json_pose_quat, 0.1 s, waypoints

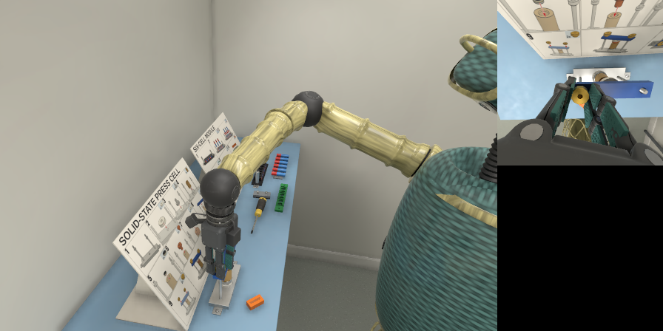R 494 345 139, 1 1 -100, 19 -98 0, 26. Base. Camera 79 753 737, 56 -68 -47, -76 -65 3
{"arm": {"position": [0.494, 0.345, 0.139], "rotation": [0.002, -0.995, -0.095, -0.004], "gripper": 0.026}, "base": [0.000, 0.000, 0.000]}

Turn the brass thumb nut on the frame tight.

{"arm": {"rotation": [0.002, -0.995, -0.099, -0.004], "gripper": 0.041}}
